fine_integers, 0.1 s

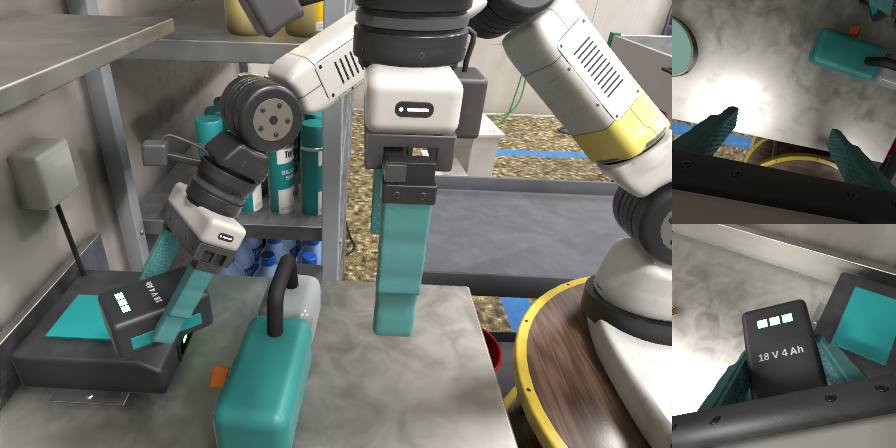R 761 39 159, 46 35 -82, 61 -79 1, 72. L 507 174 336, 0 0 -100, 0 -100 0, 110. Camera 536 468 537, 3 -86 -50, -100 -5 2
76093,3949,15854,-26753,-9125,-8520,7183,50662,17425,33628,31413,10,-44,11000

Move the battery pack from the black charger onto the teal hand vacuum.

73350,5287,16575,-25530,-11102,-8048,6167,50657,17432,33634,31421,11,-15,11000
